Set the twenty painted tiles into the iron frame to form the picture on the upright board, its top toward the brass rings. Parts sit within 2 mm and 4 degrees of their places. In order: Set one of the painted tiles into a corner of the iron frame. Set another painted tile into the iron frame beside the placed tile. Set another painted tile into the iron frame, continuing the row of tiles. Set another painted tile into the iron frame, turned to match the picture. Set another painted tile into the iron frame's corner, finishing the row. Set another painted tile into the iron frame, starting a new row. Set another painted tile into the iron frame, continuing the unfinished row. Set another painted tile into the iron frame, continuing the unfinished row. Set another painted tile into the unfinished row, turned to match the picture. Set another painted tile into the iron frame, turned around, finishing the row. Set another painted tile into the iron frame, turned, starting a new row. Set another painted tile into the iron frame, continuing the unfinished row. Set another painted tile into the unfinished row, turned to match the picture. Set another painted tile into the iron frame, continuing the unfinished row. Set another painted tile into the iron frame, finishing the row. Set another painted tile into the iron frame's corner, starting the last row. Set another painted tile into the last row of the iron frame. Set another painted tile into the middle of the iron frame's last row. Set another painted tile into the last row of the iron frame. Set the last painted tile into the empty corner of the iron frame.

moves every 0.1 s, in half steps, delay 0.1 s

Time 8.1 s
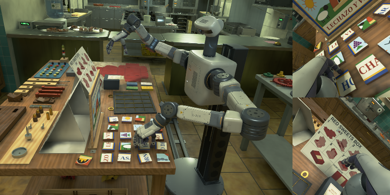C525 R457597620500600500403500475096t515488623i521606624m504606625r487607622l472604602e516595685 L509664463500600500599500512037t515490624i515418625m506457574r490460566l478461560e608608431

Lt500496500
Lt500499500i500502500
Lt501485498i501516498m500500498r500500498l501500498
Lt502471494i503530493m500500497r500500497
Lt503464490i504536489m500500497l501500497
L500492500t502469492i504531491m500500497r500500497
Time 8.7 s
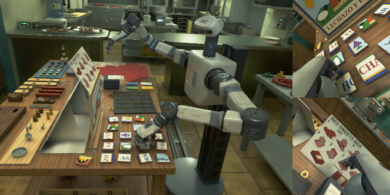C525 R457597620500600500403500475096t515488623i521606624m504606625r487607622l472604602e516595685 L509664463500600500599500512031t515486624i515423625m506457572r490460564l479460558e608608431

L500480500t502472494i504528493m500500497r500500497l501500497
L496464507t501478496i504522495m500500497
L492450519t500484498i501517497m500500497r500500497l500500498
L483450543t500489499i501512498m500500497l500500498
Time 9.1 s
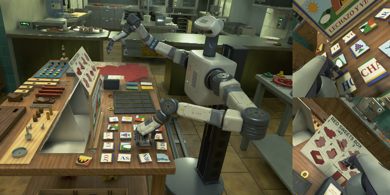C525 R458597620500600500403500475096t515488623i521606624m504606625r487607622l472604602e516595685 L508659464500600500599500513031t515485624i516422626m506457568r490460561l479460555e608607431

L472458564499500502500t500492499i500509499m500500497r500499497l500500498e439496500
L464474583t501493499i501507499m500500497l500499498
L460486594499498502500t501492499m500499498
L459496598t501488499i501511499r500499499l500499499
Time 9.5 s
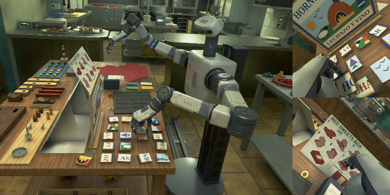C525 R457597620500600500403500475096t515488623i521606624m504606625r487607622l472604602e516595685 L502651478499600500599501513032t515487624i515422625m506456565r490459558l478460553e597607431

L458498600t501483498i502516498r500499499l500499499
L457498598499500502500t501479497i502519497m500499499e394508532
L457500598t501481497r500499499l500499499e396504539
L459500598499498502500t501483498i501517497e395500547
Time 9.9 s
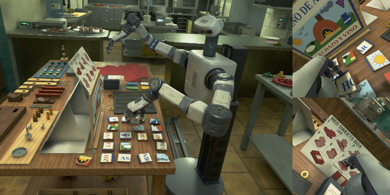C525 R457597620500600500403500475096t515488623i521606624m504606625r487607622l472604602e516595685 L494651498498600500599502513032t515486624i516423626m506455564r490458557l478459552e575609436

L459500598499498502500t501484498i501516497r499499499
L457498598t501485498i501515497
L458500600501500503500t501486498i501514498
L460504596i501513498
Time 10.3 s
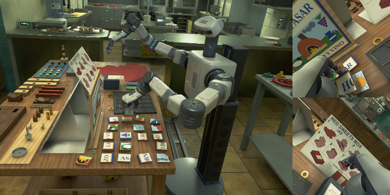C525 R457597620500600500403500475096t515488623i521606624m504606625r487607622l472604602e516596685 L485651518497600499599503514032t515486624i515423625m506455563r490457556l478458551e554610447

L459506598499498504500t501487498e421502578
L459512598e425498586
L459518598
L467524580
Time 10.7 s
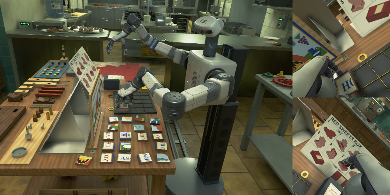C525 R457597620500600500403500475096t515488623i521606624m504606625r487607622l472604602e516595685 L476653539495600499599505515033t515486624i515423625m506455563r489457556l478458551e537610464

L477524554501500503500t501485498
L490520526
hold
L499502502
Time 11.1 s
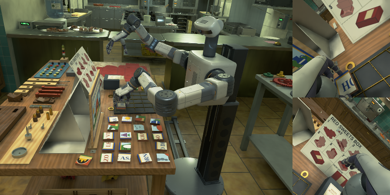C525 R457597620500600500403500475096t515488623i521606624m504606625r487607622l472604602e516596685 L472657549495600499599505516033t515486624i515423625m506455563r489457556l478458551e530613475

hold
hold
L500506500
L500514500499500502500t500486499
L500520500
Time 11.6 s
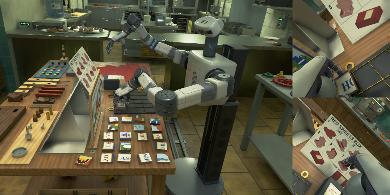C525 R457597620500600500403500475096t515488623i521606624m504606625r487607622l472604602e516596685 L472657549494600499599506515032t515486624i515423625m506455563r489457556l478458551e530614475

L500520500
L500514500
L500510500
hold
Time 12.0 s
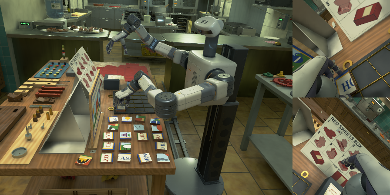C525 R457597620500600500403500475096t515488623i521606624m504606625r487607622l472604602e516596685 L472661549494600499599506515033t515486625i515423625m506455563r489457556l478458551e530616475

hold
Lt501488498i501512498
Lt500495500i500505500
Lt500501500i500499500
Lt500503500i500497500
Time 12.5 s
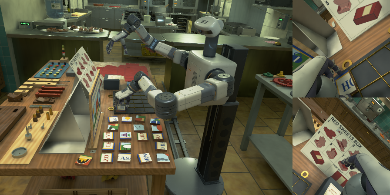C525 R457597620500600500403500475096t515488623i521606624m504606625r487607622l472604602e516596685 L472662549494600499599506515033t515487624i515422625m506455563r489457556l478458551e530617475

Lt500504500i500496500
Lt500505500i500494500m500501504r500502502l500501501
Lt500503500m500501507r500501504l501503503
Lt500501500i500498500m500502508l500501503
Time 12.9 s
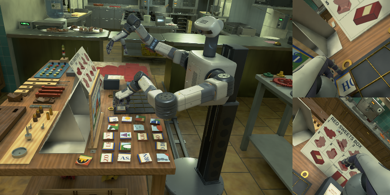C525 R457597620500600500403500475096t515488623i521606624m504606625r487607622l472604602e516596685 L472662549494600499599506515039t514491625i515418626m506455564r489458557l478458551e530617475

Lm500500506r500501507l501501505
L500492500m500500504l501501504
L501480498l501501504
L503468490r500500502
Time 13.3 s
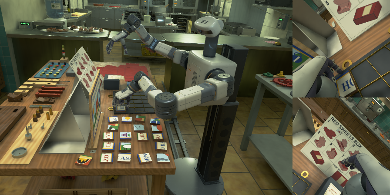C525 R457597620500600500403500475096t515488623i521606624m504606625r487607622l472604602e516596685 L472662549494600499599506515041t514492625i515415626m506456573r490460564l478460557e530616475

L508458480m500500501l500500502e508474480
L516458455501498498500e520470462
L524464428501496498500e538478438
L533478408501496498500e552484426
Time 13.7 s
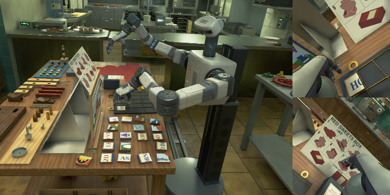C525 R457597620500600500403500475096t515488623i521606624m504606625r487607622l472604602e516595685 L473654545494600499599506516041t514492625i515415626m506456574r490460566l478461559e532612471

L536490398499496497500
L538496392
L540498393501498498500
L540500393501496496500
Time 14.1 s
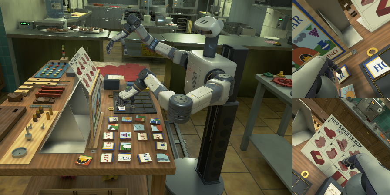C525 R457597620500600500403500475096t515488623i521606624m504606625r487607622l472604602e516596685 L481651524495600499598505519041t514492625i515415626m506456574r490460566l478461560e545610455

L540500391e596490433
L538500390501496498500
L538500392501496498500
L540502393
